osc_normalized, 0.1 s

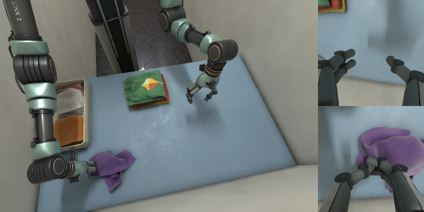R 575 -408 47, 5 11 -99, 17 98 11, 0, tips 0 -1 144, 12 0 143, -12 9 147. L 555 152 157, 17 -24 -96, 39 91 -16, 61, tips 0 39 146, 12 -38 147, -12 -38 147. Base. Camera 729 -149 760, -35 20 -92, 49 87 0

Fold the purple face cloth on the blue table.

[-0.006, -0.007, 0.016, 0.064, -0.035, 0.013, 0.99, 0.000, 0.000, 0.000, 0.000, 0.000, 0.000, 0.000, 0.000, 0.000, 0.000, 0.000, 0.000, 0.000, 0.000, 0.000, 0.04, 0.000, 0.000, 0.000, 0.000, 0.000, 0.000, 0.000, 0.000, 0.000, 0.000, 0.000, 0.000]
